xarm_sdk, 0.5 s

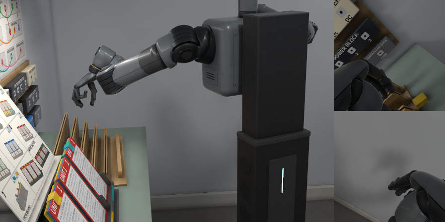R 723 -394 287, 0 0 -100, 91 -42 0, 96, tips 17 -13 122, 29 106 123, 6 107 125, -18 107 121. L 613 444 166, -13 -2 -99, -31 -95 6, 28, tips 17 -25 123, 26 -69 124, 6 -69 125, -13 -40 67. Base. Camera -1322 867 689, 89 -36 -28, -39 -92 -4
right.set_servo_cartesian([722.9, -394.2, 286.7, -179.9, 0.1, 65.2])
right.set_gripper_position(850)
right.move_thumb(16.9, -12.7, 121.9)
right.move_index(29.1, 106.0, 123.5)
right.move_middle(5.6, 107.0, 124.6)
right.move_ring(-18.0, 106.8, 121.1)
left.set_servo_cartesian([613.0, 443.8, 165.5, 176.4, 6.5, -18.6])
left.set_gripper_position(249)
left.move_thumb(16.7, -24.7, 123.1)
left.move_index(25.6, -69.4, 124.3)
left.move_middle(5.6, -69.2, 124.6)
left.move_ring(-13.1, -40.4, 66.5)
base.move(0.0, 0.0, 0.0)

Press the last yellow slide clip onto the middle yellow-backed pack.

right.set_servo_cartesian([723.0, -394.2, 286.9, -179.9, 0.1, 65.2])
left.set_servo_cartesian([630.8, 455.5, 90.1, 192.2, 14.5, -16.1])
left.set_gripper_position(258)
left.move_thumb(16.6, -23.8, 123.2)
left.move_index(25.3, -69.8, 124.3)
left.move_middle(5.6, -69.6, 124.7)
left.move_ring(-13.1, -40.4, 66.7)
